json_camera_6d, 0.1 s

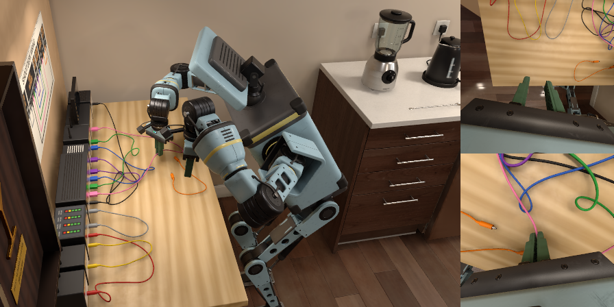R -293 -5 1895, -9 83 54, -78 -39 48, 3. L -126 46 1382, -18 79 59, 0 -60 80, 31. Base. Camera 1184, 5 -80 -59
{"right": {"position": [-0.293, -0.005, 1.895], "rotation": [-0.614, 0.385, -0.690, -0.785, -0.394, 0.478], "gripper": 0.003}, "left": {"position": [-0.126, 0.046, 1.382], "rotation": [-0.983, -0.147, -0.111, -0.001, -0.597, 0.802], "gripper": 0.031}, "base": [0.000, 0.000, 0.000]}

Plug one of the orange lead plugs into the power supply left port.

{"right": {"position": [-0.328, -0.014, 1.912], "rotation": [-0.451, 0.454, -0.769, -0.889, -0.301, 0.344], "gripper": 0.000}, "left": {"position": [-0.126, 0.046, 1.382], "rotation": [-0.983, -0.147, -0.111, -0.002, -0.597, 0.803], "gripper": 0.031}, "base": [0.000, 0.000, 0.000]}
